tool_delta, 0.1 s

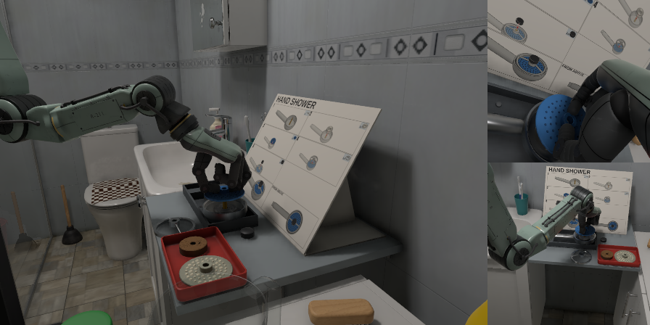R -48 274 692, 4 100 1, 100 -4 2, 7, tips 23 37 128, 24 73 130, 8 54 76, -14 51 67. Base. Camera 342, -1 28 96, 100 2 0

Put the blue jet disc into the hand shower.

R500499513500500500493t500505498i501495498m500500500r500499501
